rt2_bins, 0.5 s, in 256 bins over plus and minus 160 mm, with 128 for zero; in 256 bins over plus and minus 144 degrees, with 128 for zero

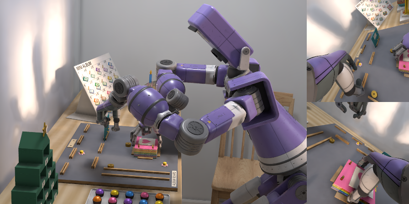R 448 70 53, 3 4 -100, 100 -1 3, 89, tips 15 -4 124, 24 100 124, 6 100 125, -10 43 56. L 584 211 154, -1 0 -100, -73 68 1, 17, tips 16 -24 107, 17 -69 108, 7 -43 74, -10 -40 66. Base. Camera 365 1854 763, 4 -96 -28, -100 -5 6

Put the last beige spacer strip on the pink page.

0 132 109 177 128 128 131 0 128 121 127 128 133 128 128 133 128 128 127 134 207 64 84 128 128 148 209 128 128 128 128 128 128 128 128 128 128 128 128 128 128 128
